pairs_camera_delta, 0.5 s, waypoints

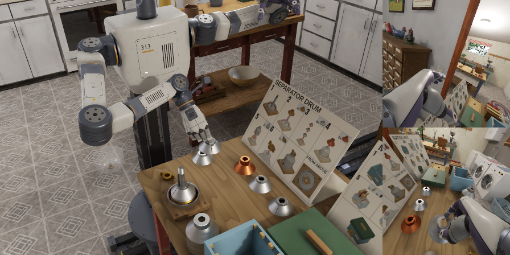R 66 41 1231, 42 70 58, 22 54 -81, 19, tips 14 24 124, 14 69 126, 7 45 63, -10 43 57, -22 42 51. L 280 -371 1115, 6 92 -39, -95 17 26, 96, tips 15 12 123, 21 -106 124, 4 -106 125, -13 -107 122, -28 -104 102. Camera 913, -5 -81 -58

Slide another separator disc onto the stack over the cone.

R: position x=-55 y=+10 z=-83 rotation rx=+1.9 ry=+28.2 rz=+21.0 grip=-15 thumb thumb_x=+1 thumb_y=+10 thumb_z=-2 index index_x=+1 index_y=-10 index_z=-3 middle middle_x=+0 middle_y=+0 middle_z=+1 ring ring_x=+0 ring_y=+0 ring_z=+0 little little_x=+0 little_y=+0 little_z=+0 | L: position x=+0 y=+0 z=+0
